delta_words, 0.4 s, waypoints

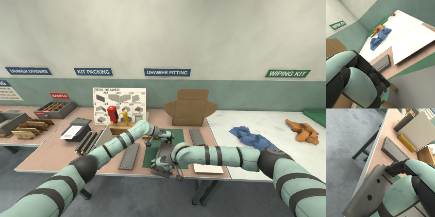R -10 594 270, 0 100 0, -95 0 30, 81, tips 15 -14 101, 18 95 102, 4 94 104. L 43 556 409, 33 94 -3, -92 32 -22, 0, tips 18 -37 68, 14 -40 105, 5 -36 63. Base. Camera 629, 0 59 81, 100 0 0

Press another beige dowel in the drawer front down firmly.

R up 1 near 1 tipaway 0t496522504i499478506m500488501 L left 12 up 14 away 3 tipaway 0t500500500i500501500m500500500 B500500500
